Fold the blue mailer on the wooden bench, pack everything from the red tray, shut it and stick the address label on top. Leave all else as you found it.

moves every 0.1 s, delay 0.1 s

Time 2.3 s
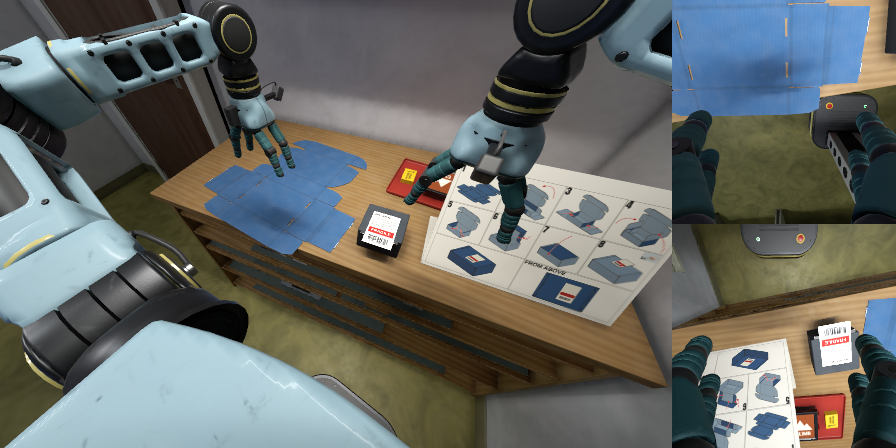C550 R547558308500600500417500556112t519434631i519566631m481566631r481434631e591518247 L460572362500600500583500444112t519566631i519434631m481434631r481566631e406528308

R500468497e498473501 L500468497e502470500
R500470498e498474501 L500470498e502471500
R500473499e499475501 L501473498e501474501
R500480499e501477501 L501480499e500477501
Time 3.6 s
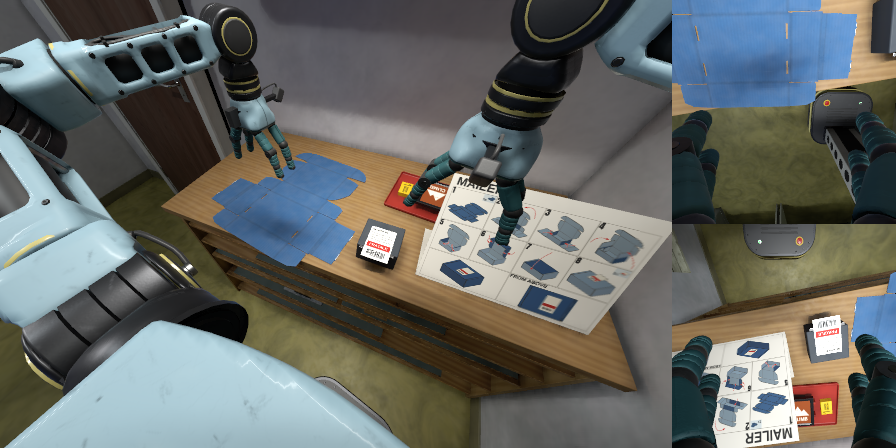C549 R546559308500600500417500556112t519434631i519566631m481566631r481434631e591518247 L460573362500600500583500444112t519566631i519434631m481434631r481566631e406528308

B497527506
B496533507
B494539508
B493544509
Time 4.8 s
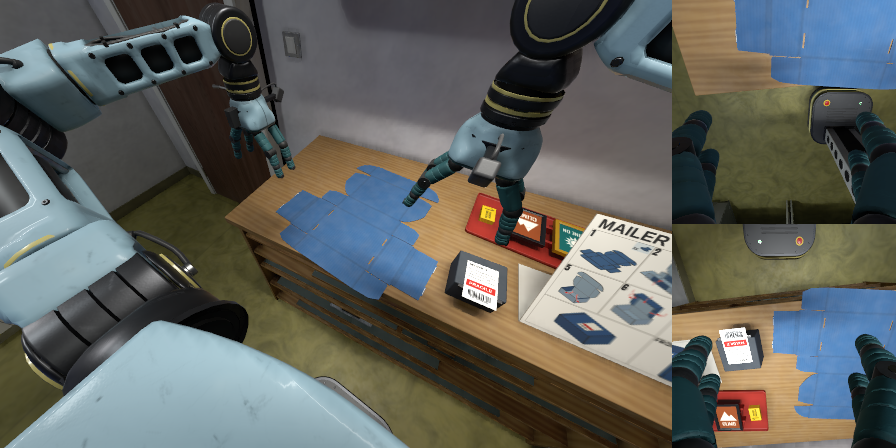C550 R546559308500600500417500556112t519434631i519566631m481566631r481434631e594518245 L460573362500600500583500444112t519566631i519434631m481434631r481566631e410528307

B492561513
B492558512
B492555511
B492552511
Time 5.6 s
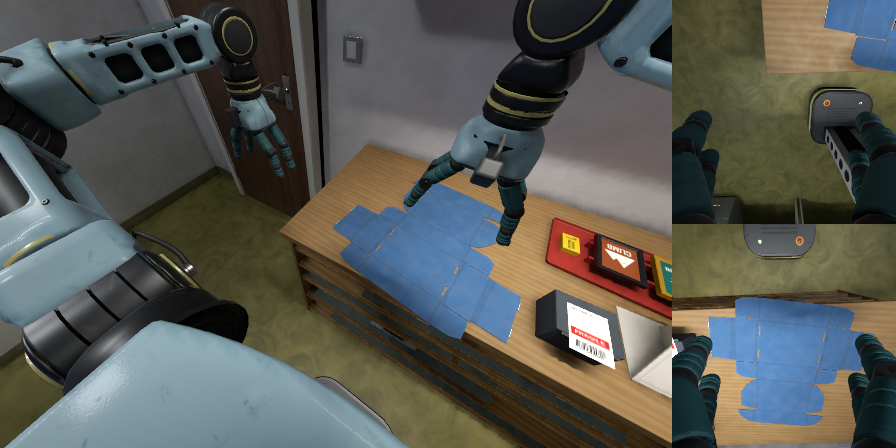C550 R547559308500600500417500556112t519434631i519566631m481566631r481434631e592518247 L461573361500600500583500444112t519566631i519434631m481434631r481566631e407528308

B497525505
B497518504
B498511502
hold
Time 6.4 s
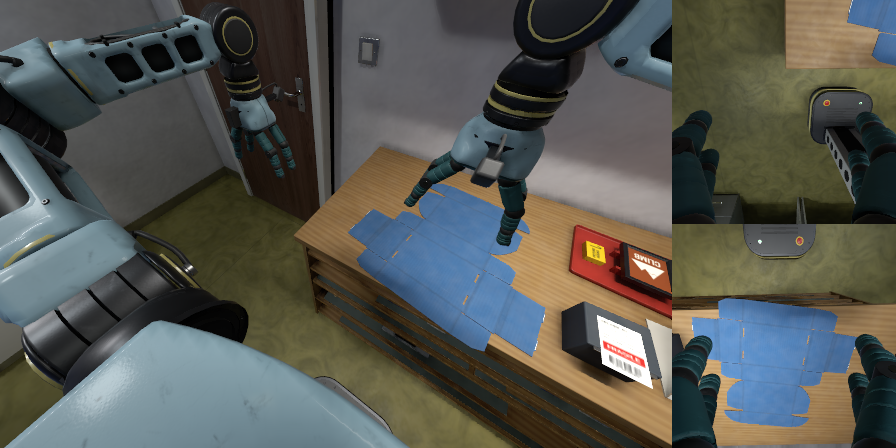C550 R547559308500600500417500556112t519434631i519566631m481566631r481434631e591518247 L460573362500600500583500444112t519566631i519434631m481434631r481566631e406528308

hold
hold
hold
hold
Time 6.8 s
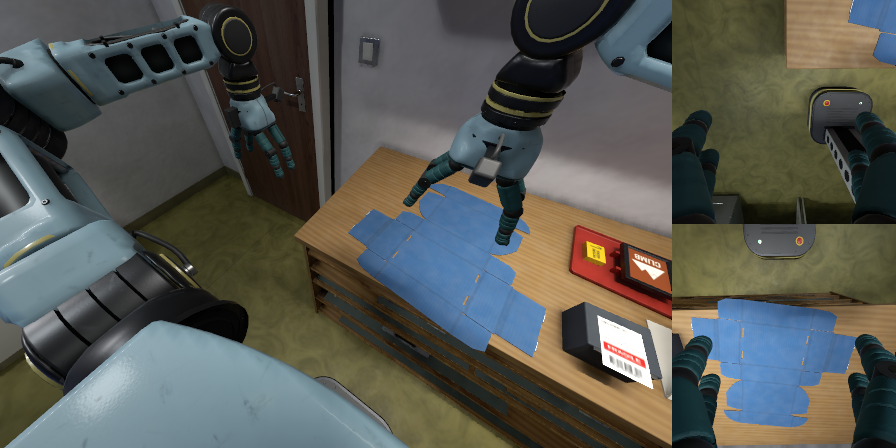C550 R547559308500600500417500556112t519434631i519566631m481566631r481434631e591518247 L460573362500600500583500444112t519566631i519434631m481434631r481566631e407528308

L500500499
L497503502501503498500
L493508507502507496500e495511500
L490514513503512494500e493517500
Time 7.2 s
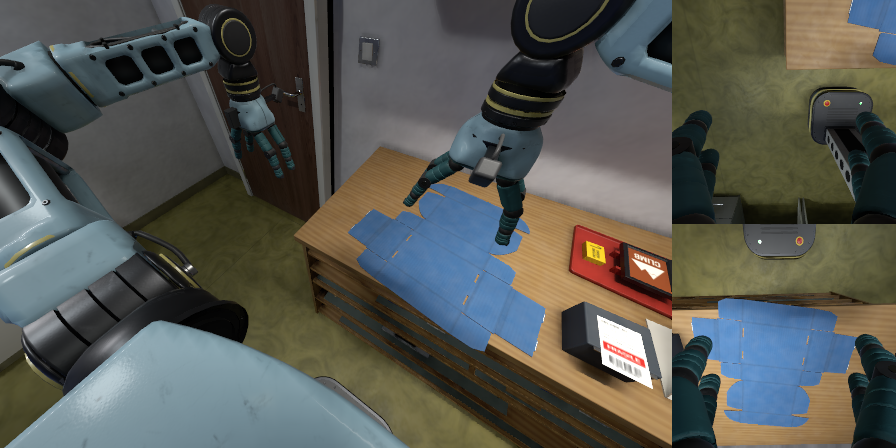C550 R547559308500600500417500556112t519434631i519566631m481566631r481434631e591518247 L459574363502600500581499442112t519566631i519434631m481434631r481566631e405530308

L488522518504518492500e491522499
L489531523506525491500
L494540526509531490500
L502549528512538490500
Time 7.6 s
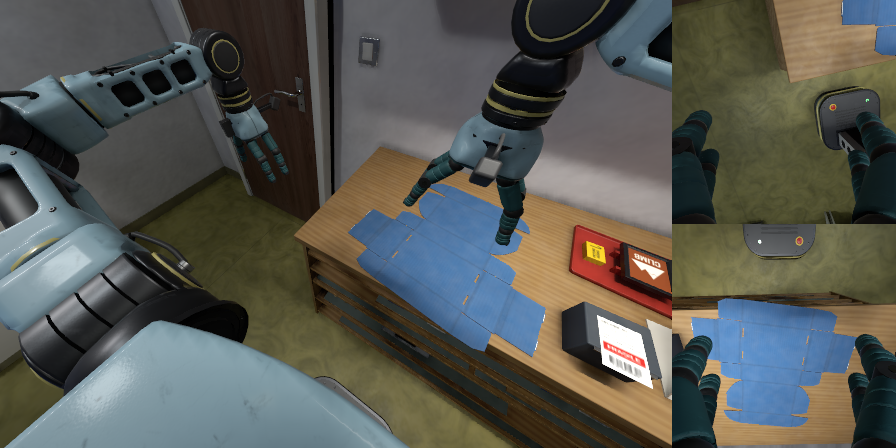C550 R547559308500600500417500556112t519434631i519566631m481566631r481434631e591518247 L456582370512599503566495425112t519566631i519434631m481434631r481566631e403537308

L515557529514545491500e504554512
L531561528518553493500e514558517
L551562525522559496500e525560522
L571557522526565498500e535552525
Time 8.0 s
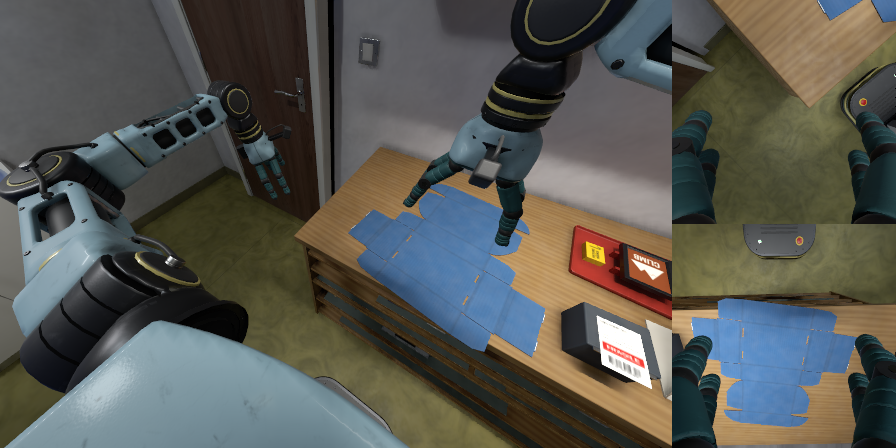C550 R547559308500600500417500556112t519434631i519566631m481566631r481434631e592518247 L462602380526596509516505401112t519566631i519434631m481434631r481566631e404555312

L588549517530569501500e545543528
L601537512534573504500e553534529
L609524506538574506500e559523529
L611511500540573509500e561513527
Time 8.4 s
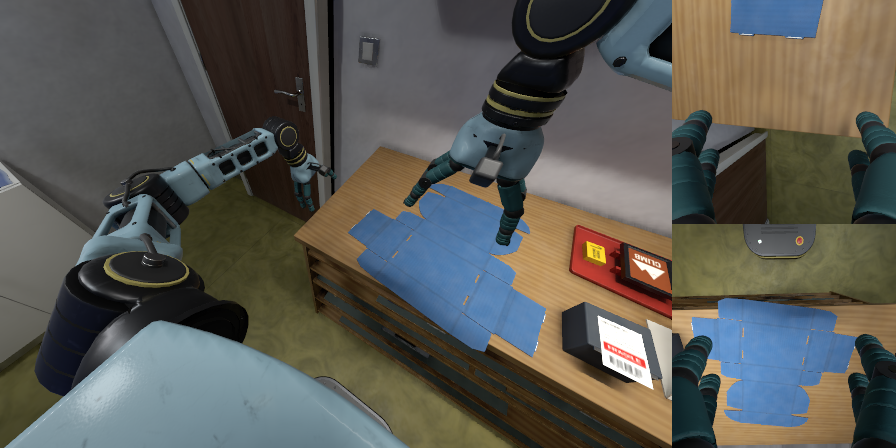C550 R547559308500600500417500556112t519434631i519566631m481566631r481434631e591518247 L497620387536592517431538438112t519566631i519434631m481434631r481566631e423573323

L608499495542569511500e561503524
L599490491542564512500e557498519
L588484489539557512500e553492515
L573482488535549512500e545489511
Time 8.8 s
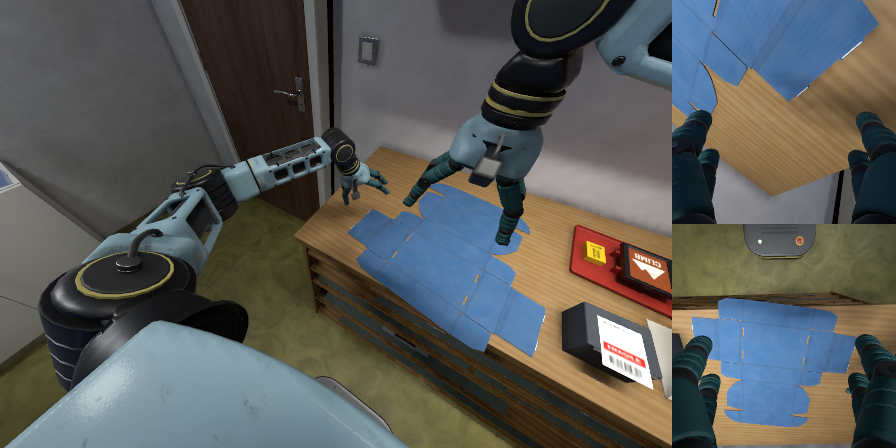C550 R546559308500600500417500556112t519434631i519566631m481566631r481434631e591518247 L528619386541587527409538516112t519566631i519434631m481434631r481566631e439574329

L558482489530539510500e537488508
L542485491523529508500e528490505
L526490493515518505500
L513494496
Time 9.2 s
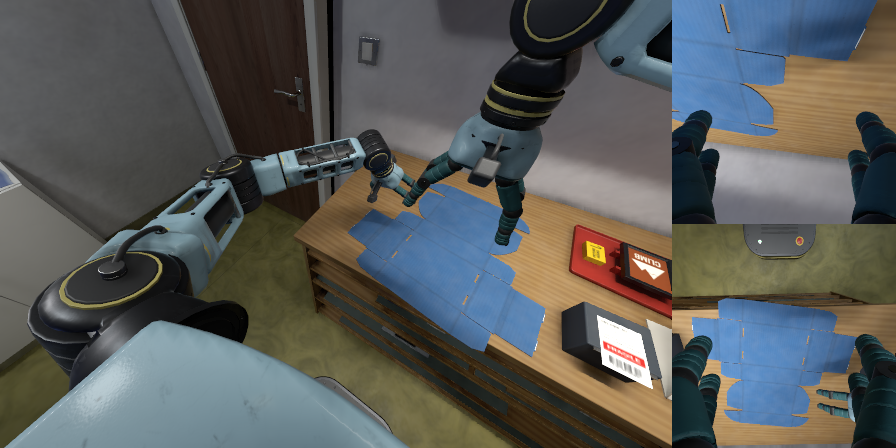C550 R546559308500600500417500556112t519434631i519566631m481566631r481434631e590518247 L549614383545581536426512566112t519566631i519434631m481434631r481566631e453569333

hold
hold
hold
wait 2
L499499497
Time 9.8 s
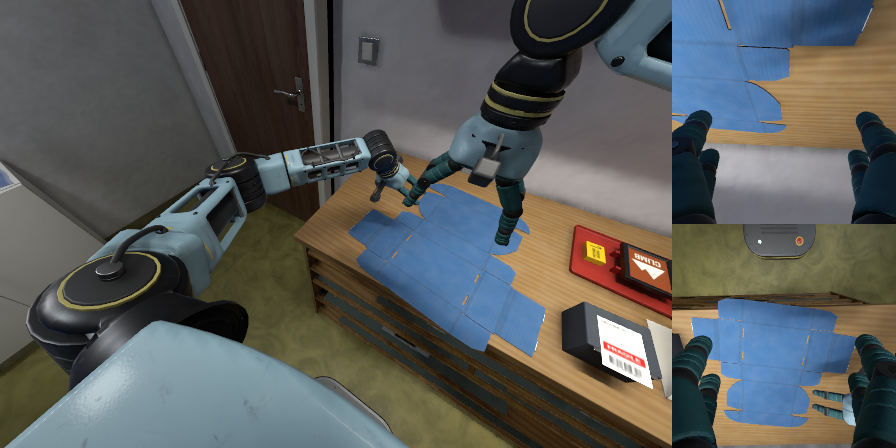C550 R546559308500600500417500556112t519434631i519566631m481566631r481434631e591518247 L550613383546581537427510568112t519566631i519434631m481434631r481566631e454569333

hold
hold
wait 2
R502501500501500500500
R512507507504502500500
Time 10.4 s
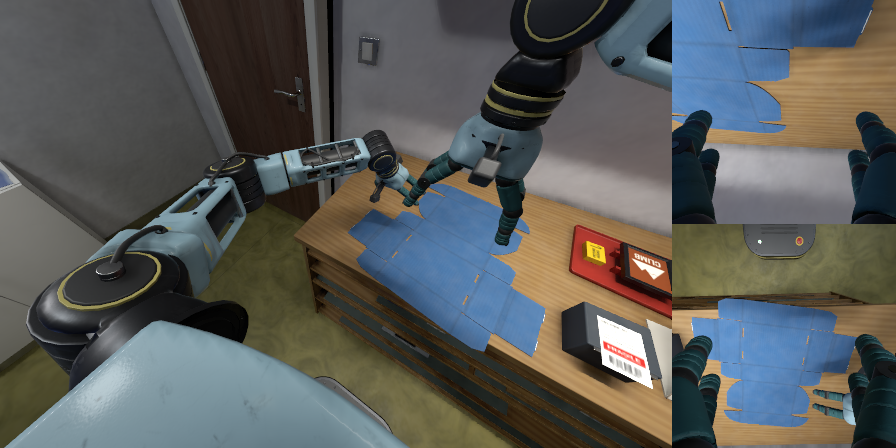C550 R546559308500600500417500556112t519434631i519566631m481566631r481434631e591518247 L550613383546581537427510568112t519566631i519434631m481434631r481566631e454569333

R531519520509504501500e519520497
R556536533516507501500e533536493
R581553541522510499500e545551483
R602569539526511495500e549561474
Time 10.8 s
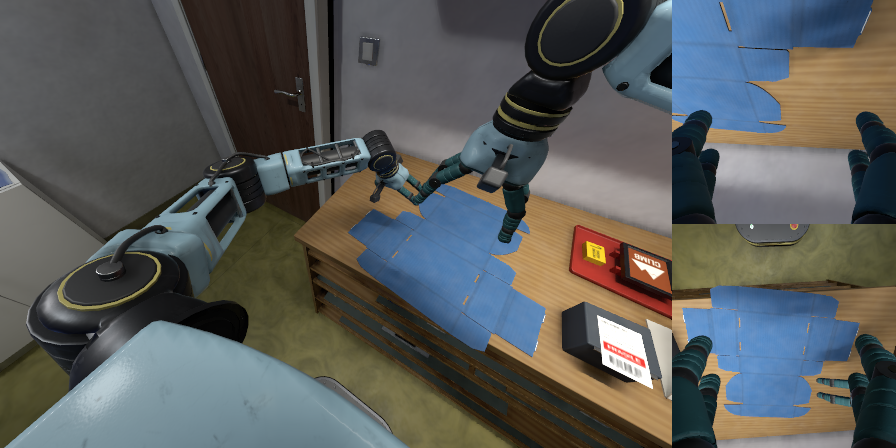C550 R559567317500599512420493560112t519434631i519566631m481566631r481434631e601528245 L550613383546581537427510568112t519566631i519434631m481434631r481566631e454569333

R615579529527511490500e548567462 L501499498
R617584511525508485500e542567453
R609581494521506481500e533562447 Le502500500
R592571480516503480500e523553449
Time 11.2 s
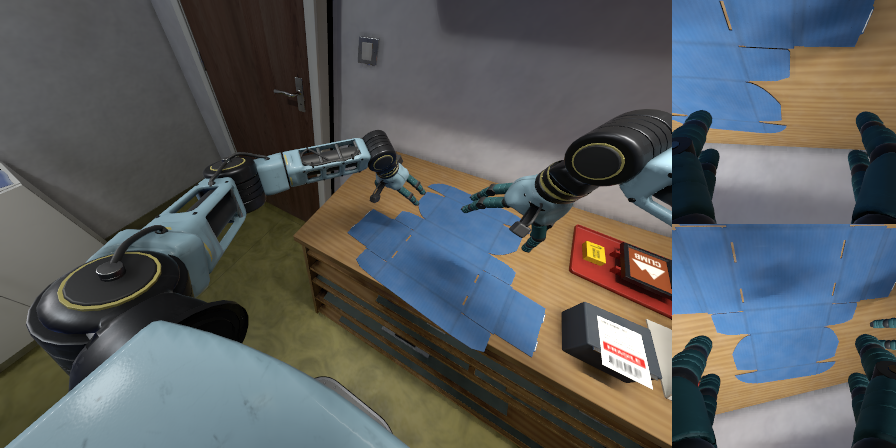C550 R597594327513591539426483565112t519434631i519566631m481566631r481434631e615550230 L550613382546581537427510568112t519566631i519434631m481434631r481566631e453569333

R569555476511500482500e514539457
R544536479507499486500
R522518487
R508507494
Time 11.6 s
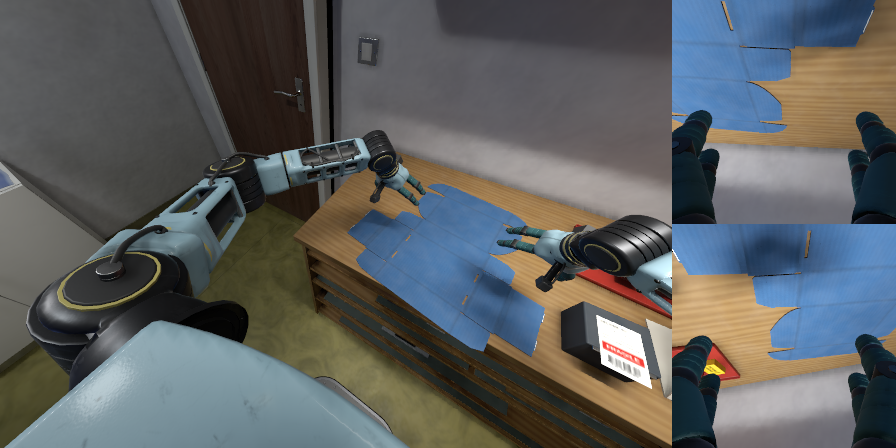C550 R620612321530581550423489563112t519434631i519566631m481566631r481434631e619561218 L550613383546581537427510568112t519566631i519434631m481434631r481566631e453569333

hold
hold
hold
hold
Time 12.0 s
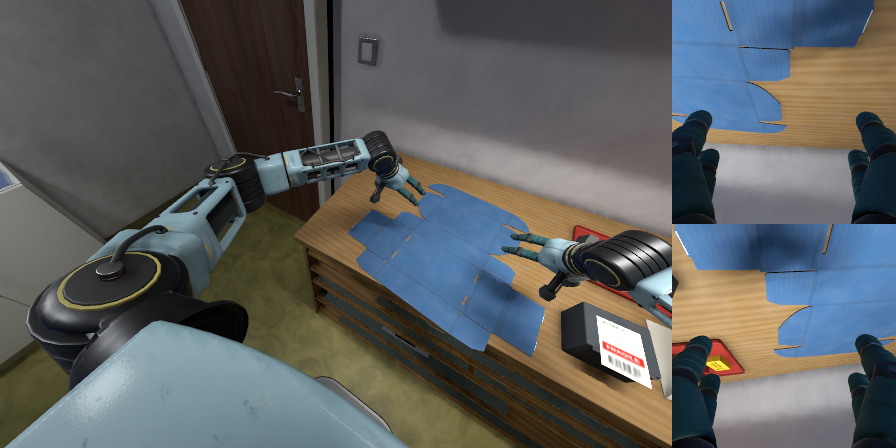C550 R622613320531580551423490563112t519434631i519566631m481566631r481434631e619561217 L550613383546581537427510568112t519566631i519434631m481434631r481566631e453569333

hold
hold
R498499498
hold
R499499498
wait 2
R505517503 L505517503
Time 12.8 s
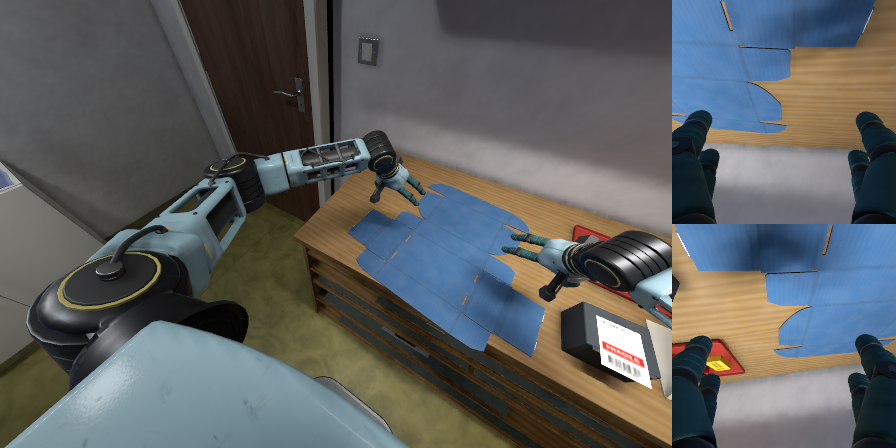C550 R621613320531580551423490563112t519434631i519566631m481566631r481434631e619561217 L550613383546581537427510568112t519566631i519434631m481434631r481566631e453569333

R511535508 L512535508501500500500
R517549511 L517550511
R518552512 L518552512
R515548509 L514549509
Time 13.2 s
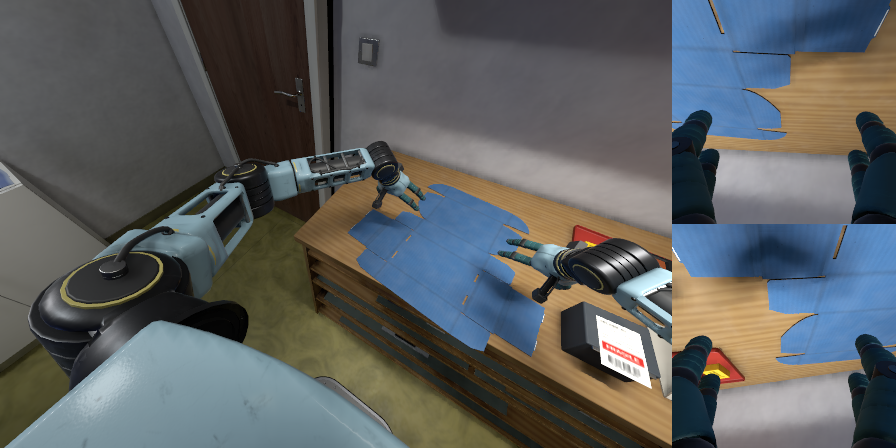C550 R626625323531581550423490563112t519434631i519566631m481566631r481434631e617567221 L554625386546581537427510568112t519566631i519434631m481434631r481566631e462575331

R511543506500500499500 L510544506
R505536503 L505537503
R500530499 L499530499
R491519492501499500500 L488519489501499500500
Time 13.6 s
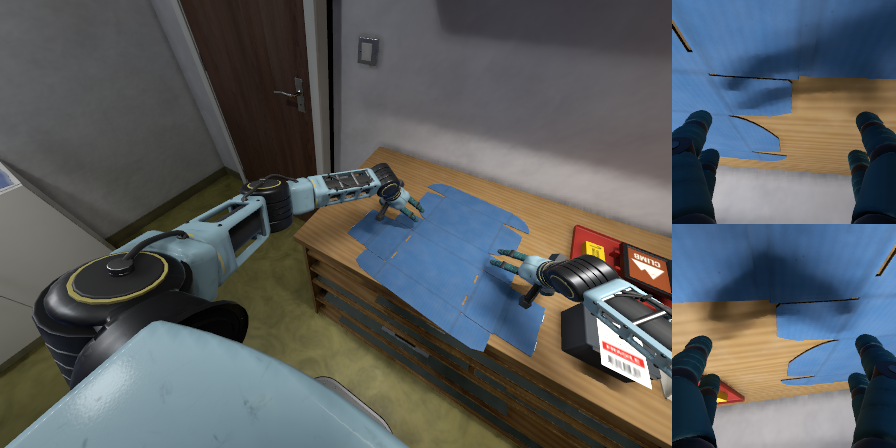C550 R629639325531581550423490563112t519434631i519566631m481566631r481434631e614572224 L558639388546581537427510568112t519566631i519434631m481434631r481566631e468579328

R483508486501497500500 L476509478501497500500
R478501483500496500500 L469501473500496499500
R478500484500496500500e505497489 L468500473500496500500
R480500487500496500500 L471500475499496500500e466499501
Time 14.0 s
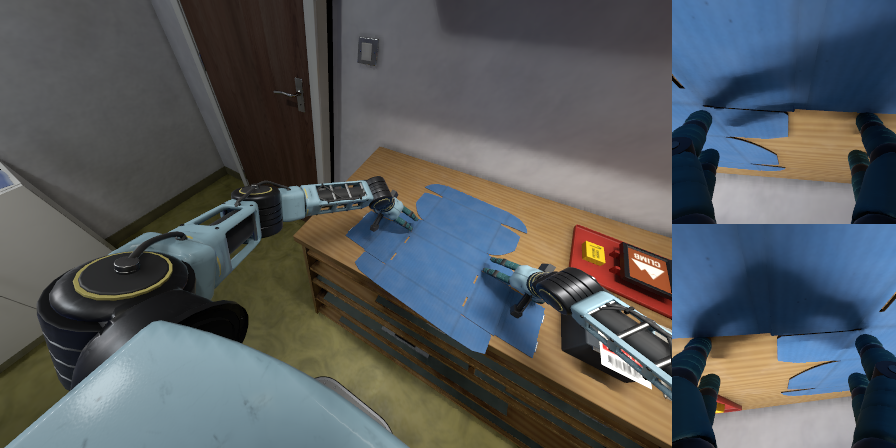C550 R624644321530581551421491561112t518434631i519566631m481566631r481434631e615574220 L550644382545580540425509566112t518566631i519434631m481434631r481566631e456582329

R482500489500496500500 L473501477499496500500
R483500489500496501500 L474501477499495500500
R483500489500495501500 L473500477500495500500
R482500489500495501500 L474500477500496500500
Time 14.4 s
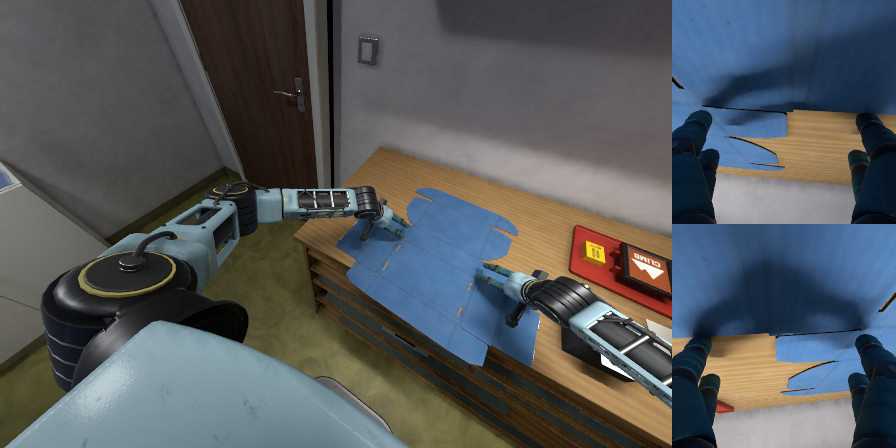C550 R618643317527581553418491557112t518433631i519566631m481566631r481434631e616572217 L541644374543580542422509562112t518566631i519434631m481434631r481566631e445581328

R483500490500496500500 L475500479499496500500
R488500493t501501501 L483500485t501500500
hold
R498500498
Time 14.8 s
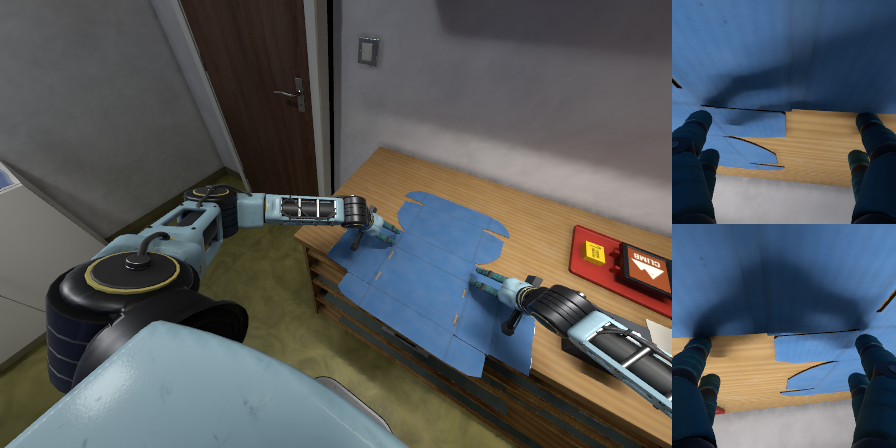C549 R613643315525581554416491553112t518433631i519566631m481566631r481434631e617573215 L534644368541580543419509558112t518566631i519434631m481434631r481566631e439581327

hold
Rt501502500
L499500499
B495497505
B489494510
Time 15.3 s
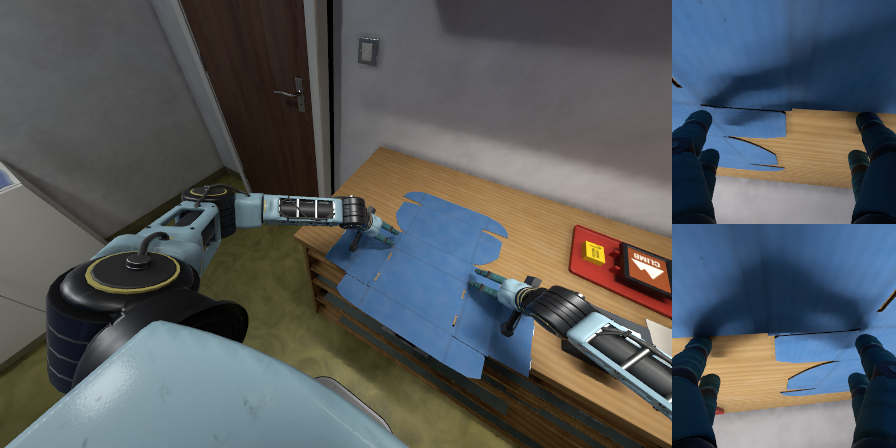C550 R613644314525581553416491553112t518433631i519566631m481566631r481434631e617573214 L534644367541581543419509558112t518566631i519434631m481434631r481566631e438581326

B487494511
R499499497501500501500
hold
hold
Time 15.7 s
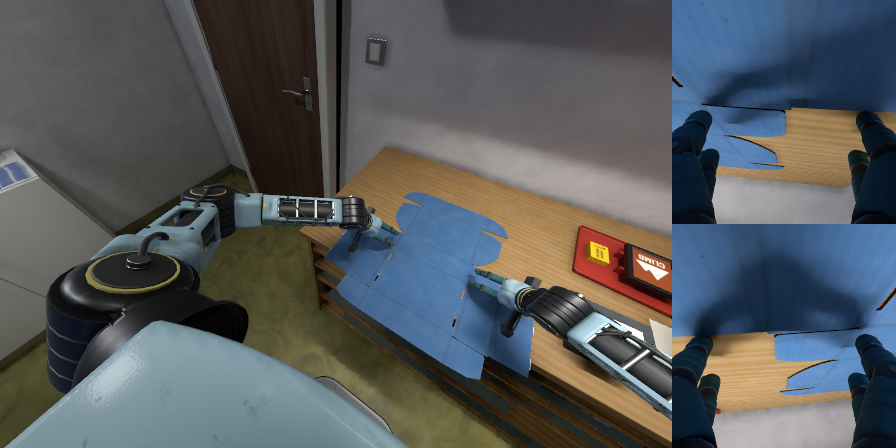C549 R613643315525580554416490553112t519435631i519566631m481566631r481434631e618573217 L534643368541580543419509558112t519566631i519434631m481434631r481566631e439581328

Rt500499500
Lt500499500
hold
Rt500501500
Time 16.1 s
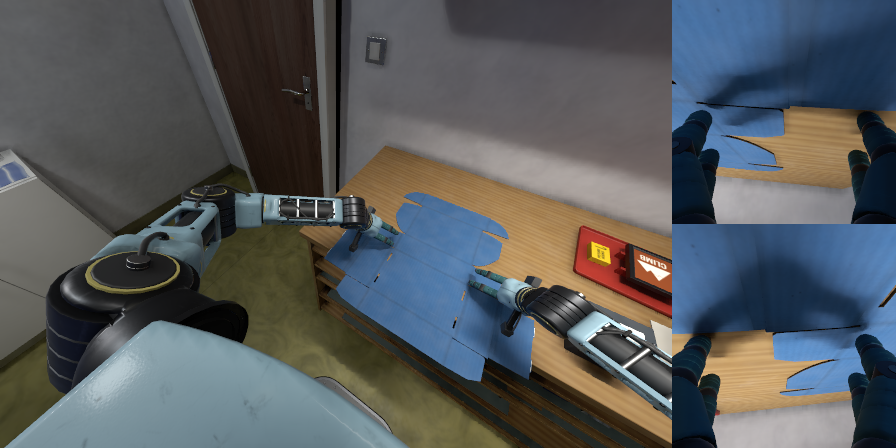C550 R613643314525581554416491553112t519434631i519566631m481566631r481434631e617573215 L534644367540581543419509558112t519567631i519434631m481434631r481566631e439581327

Lt500499501
Rt500501500
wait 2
R495483503500500500500 L501489502500500500500
R488469506498500501500t500506501i500494500m500494500r500506500 L503480504499500500500t500493500i500506500m500506500r500494500
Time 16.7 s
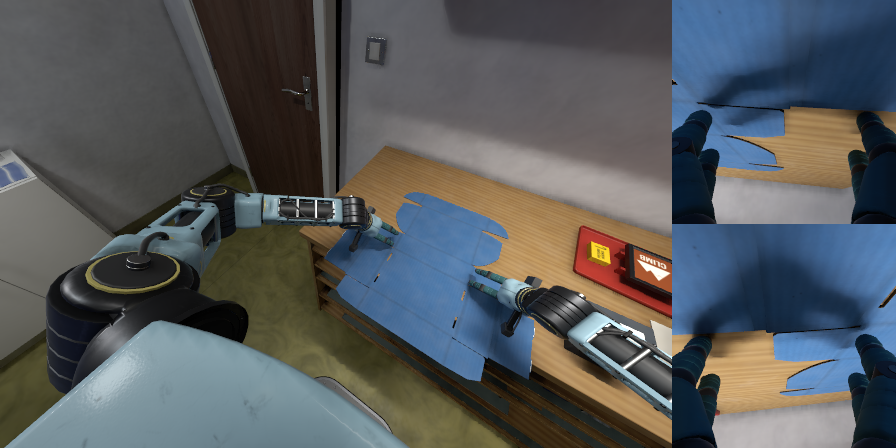C549 R613643314525581554416491553112t519434631i519566631m481566631r481434631e617573215 L533644367540581543419509558112t519567631i519434631m481434631r481566631e439581327

R467470501490500504500t500513500i500488500m500488500r500512500 L503479505493502498500t500488500i500512500m500512500r500488500
R446485492481500509500t500512500 L502486504487504496500i500512500m500512500r500488500
R430497485475500511500t500511499i500489499m500489499r500511499 L501492504482505494500t500490500i500511500m500511500r500489500
R425503483472500513500t500504500i500490500m500490500r500510500 L502494505481506494500t500489500i500511500m500511500r500489500
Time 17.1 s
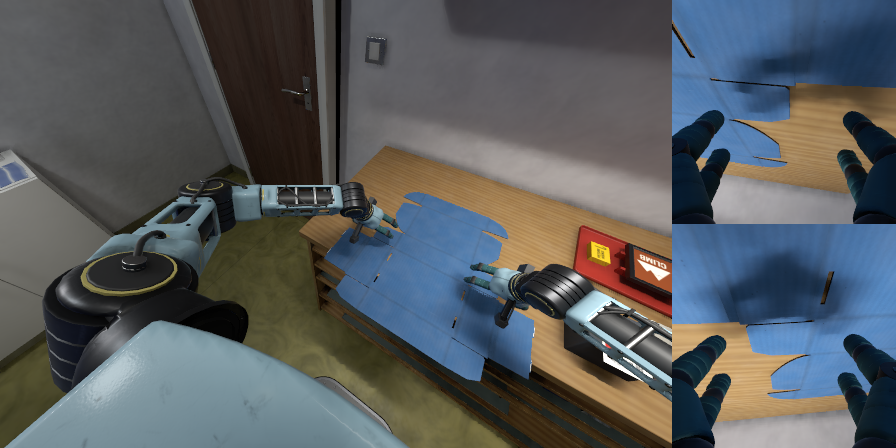C549 R597636313518590539417493555089t519448631i519554631m481554631r481446631e616570222 L535638369544584531422519559091t519554631i519446631m481446631r481554631e438578328

R424504482471500513500t500505500i500496500m500496500r500504500e479502546 L502495505480506493500t500489497i500511497m500511497r500489497
R427506482472500513500t500504500i500495500m500495500r500505500e475504546 L503495504480506493500t500490491i500511492m500511492r500489492
R440514485477499510500t500507500i500491500m500491500r500509500 L502495503480506493500t500486484i500514485m500514485r500486485
R456524488483499508500t500502500i500497500m500497500r500503500 L503495503480506494500t500494497i500508499m500508499r500492499
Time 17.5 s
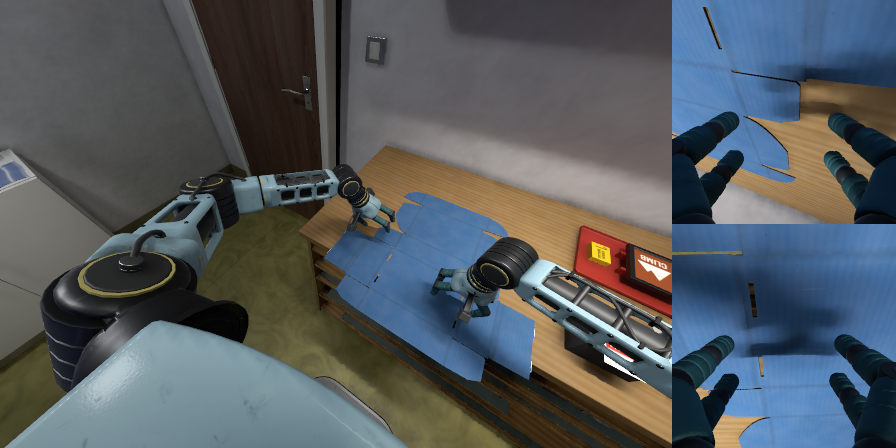C550 R572638306504600508417499556076t519454631i519546631m481546631r481454631e609571237 L536636370553585507428539557061t519538623i519461625m481461625r481539625e441577329

R475530493490500505500t500508500i500489500m500489500r500511500 L503496503480506494500t500490497i500516498m500516498r500484498
R489529495496500502500t500499500i500502500m500502500r500498500 L504496503480506494500t500499498i500503497m500503497r500497497
R497520497504500497500 L503496503480506493500t500493495i500511494m500511494r500489494
R499510497510500494500 L503496502481506494500t500488493i500519490m500519490r500481490
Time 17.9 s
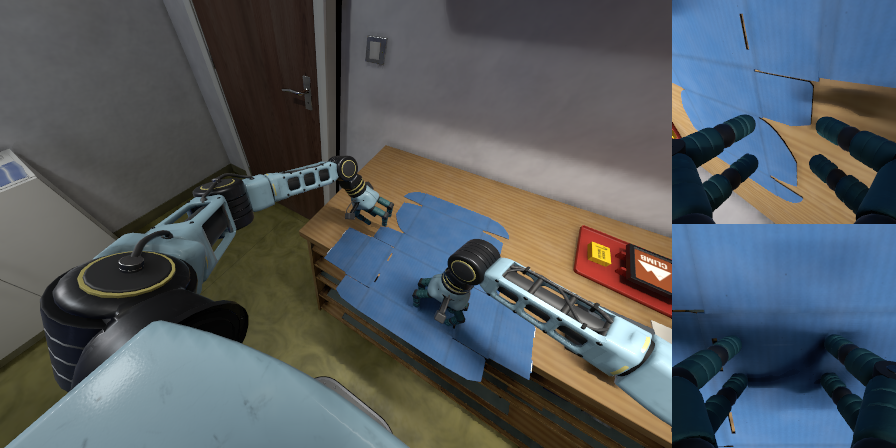C550 R566647305501600501417500556068t519456631i519541631m481541631r481459631e605575240 L537635371558579483436558550044t519531619i519471621m481471621r481529621e449579330

R499510496513500491500t500498500i500507500m500506500r500494500 L502498501486504496500t500503499i500495499m500495499r500505499
R500510496514500490500t500498500i500508500m500506500r500493500 L502499501493502498500t500497497i500502497m500502497r500498497
R500510497510500493500i500509500m500507500 Lt500501494i500494492m500494492r500506492
Rt500498500i500510500r500492500 Lt500504499i500493497m500493497r500507497
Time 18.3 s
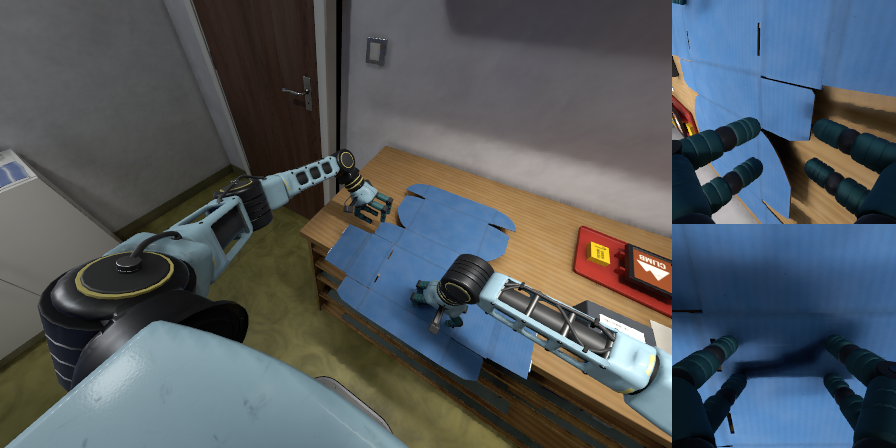C549 R566647305511598516417500556069t519455631i519541631m481544631r481458631e607575239 L538634372561574471440566545035t519527616i519476617m481476617r481524617e456580330

Ri500510500m500506500r500491500 L501500500
Rt500498500i500510500r500491500
Rt500497500r500490500
Ri500508499
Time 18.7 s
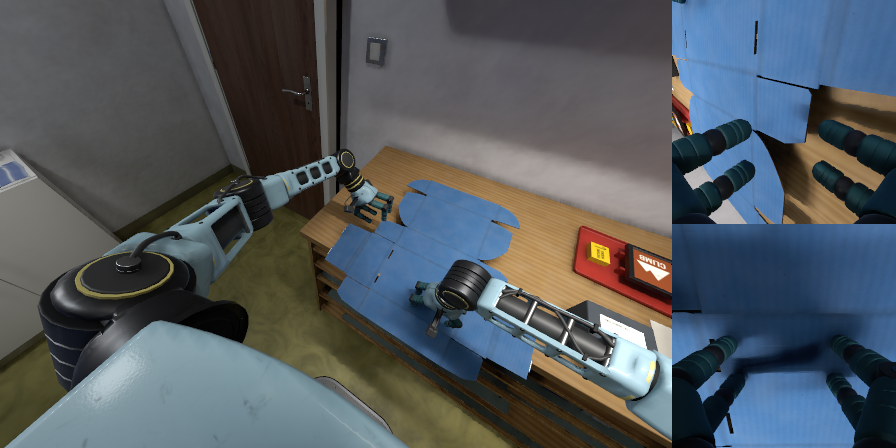C549 R566647305513597518417500556075t518455631i519546631m481546631r481457631e607576238 L538634372561574472440566545047t519532615i519469615m481469615r481531615e456580330

Rr500490499
L501502499
R503508499500500500500i500501500 L503513498
Ri500496501r500503501 L505525497
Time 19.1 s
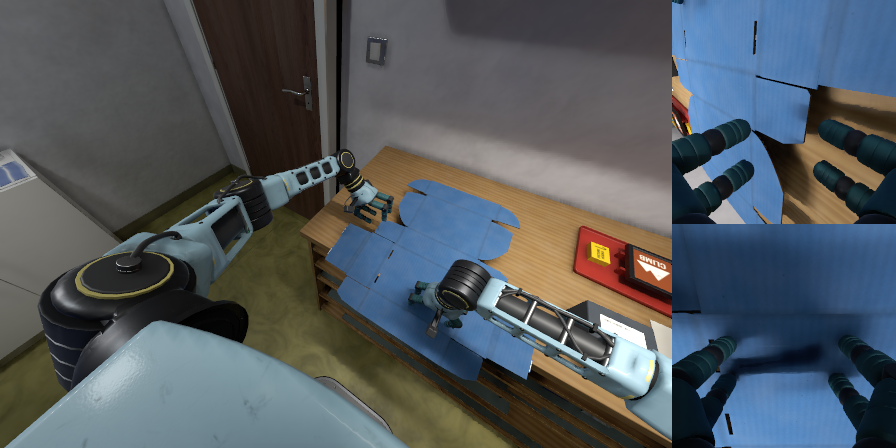C549 R566647305513597518417500556081t518454631i519552630m481548631r481448630e607576238 L538635372561574472440566545047t519532615i519469615m481469615r481531615e456580330

Ri500494501m500502500r500506501 L508527495
L512521492
Rm500501500r500504500 L517511489
Ri500496500r500505500 L521504486
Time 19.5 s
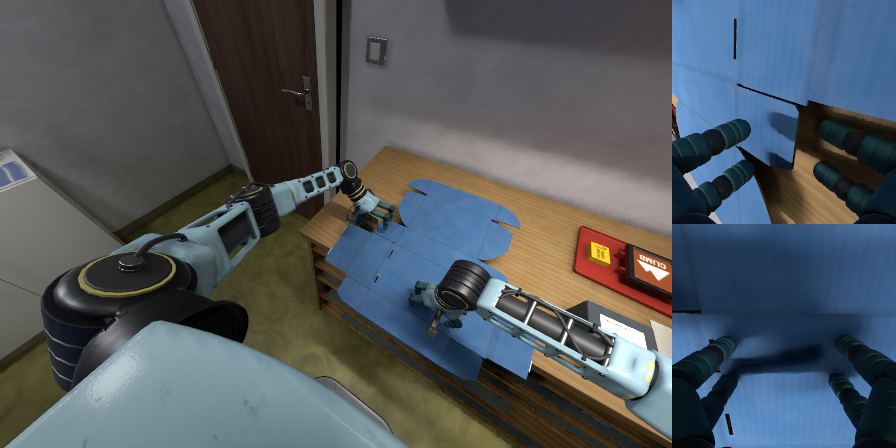C549 R566647305513597518417500556079t518454631i519549631m481548631r481450631e607576238 L541643369561574471440566545047t519532615i519469615m481469615r481531615e461583328

Ri500495500r500505500 L524500484
Rm500500501r500505501 L524498483501500501500e507498500
R503508500497500502500t501497501i500495501r500505501 L520494486505500506500
R504508500493500504500i500495501 L516489489509499512500
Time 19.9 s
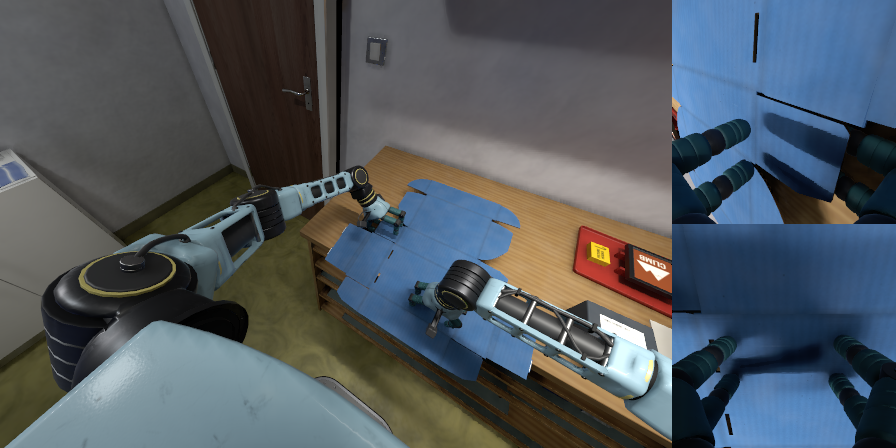C549 R566647305513597518417500556077t518454631i519548631m481548631r481452631e607576238 L548643365560575472440565545047t519532615i519469615m481469615r481531615e463584328

R504508501490500507500m500499501r500506500 L516485490512498517500
R504509501489500508500 L519484488513498518500
R504510500489501508500 L525486485513498518500
R503511500490501507500 L530490481513499517500
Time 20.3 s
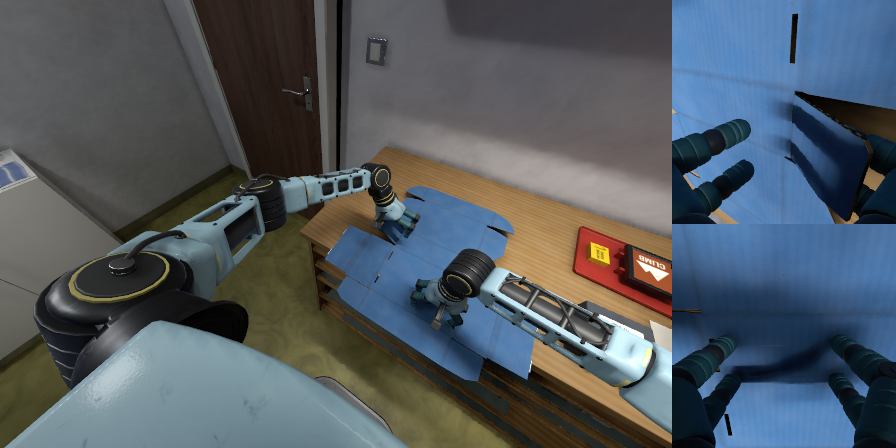C549 R566647305504600506417500556075t519454632i519545631m481547631r481453631e606576240 L555639360543589486427543553047t519532616i519469615m481469615r481532616e467577330

R503512499m500498501 L534497478511499515500
R502512498496500502500r500505501 L536505476509499512500
Rr500505501 L535517477507499510500
Ri500499500 L530525480505499507500
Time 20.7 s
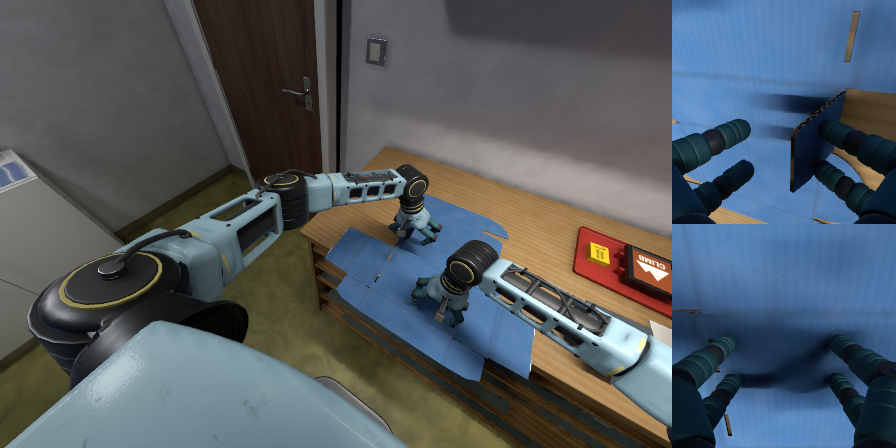C549 R566647306501600500417500556074t519454632i519544631m481547631r481454631e605576242 L566640353528596497421525556048t519532616i519469615m481469615r481532615e481575327

Rt500498499 L522524485503500504500
Rm500497501r500505501 L513519491502500502500
Ri500499500 L506511496
Ri500500501
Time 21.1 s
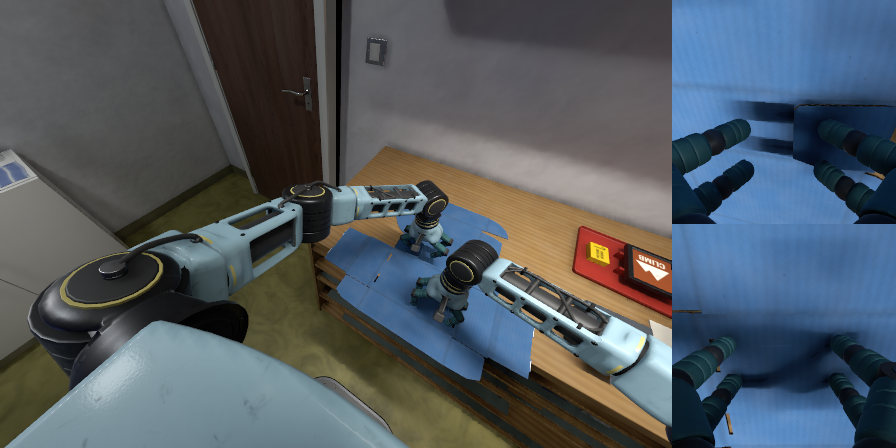C549 R566647306500600500417500556075t519453631i519545631m481548631r481454631e604576242 L571646350524597500420520556047t519532615i519469615m481469615r481532615e489576322

Rm500496501
Rm500495501
hold
R501512498t500500501 L499500500
Ri500500501m500494501 L489488507498500497500t500501501e482494514
L477474512497499497500
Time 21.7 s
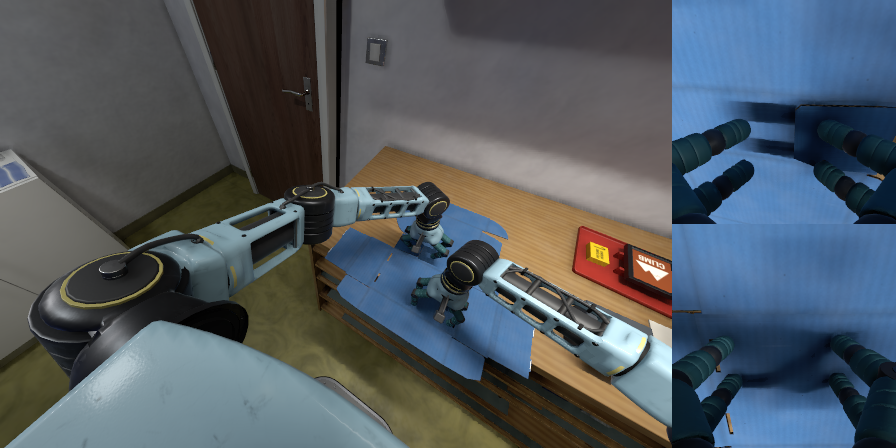C549 R566647306500600500417500556077t519452631i519545631m481548631r481455631e604576242 L571646350524597500420520556047t519532615i519469615m481469615r481532615e488576323

Ri500500501m500493501r500503502 L461467505500492502500
Rt500501500 L451470489504484508500
Rm500493501 L447479471507475512500
R502511498t500502500i500497500m500494500r500506500 L449487458507470511500
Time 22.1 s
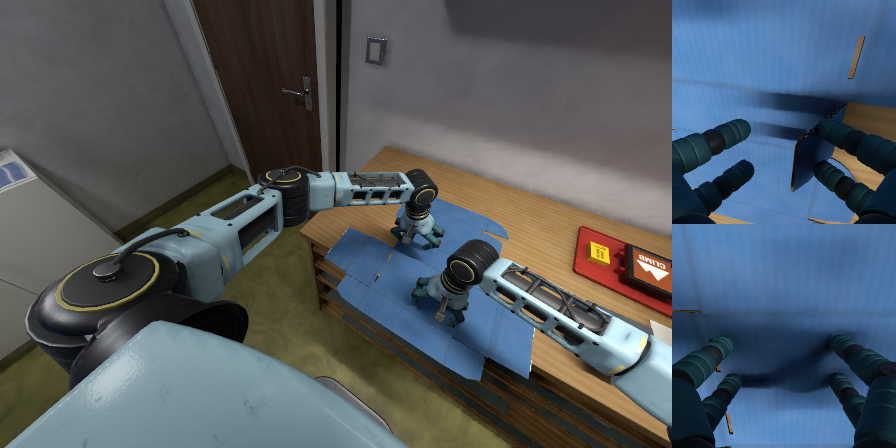C549 R566647306501600500417500556076t519453631i519545631m481547631r481454631e605576241 L558636350521598505413516547048t519532616i519469615m481469615r481532615e471571332

R503502499t500506500i500491500m500490500r500510500 L456497446504466504500
R505493502t500508500i500489500m500487500r500513500 L462505438501463496500
R511491514t500506500i500491500m500489500r500509500 L466510433499462490500
R517492525t500496500i500506500m500504500r500494500e492492514 L466510430499461488500e475518495
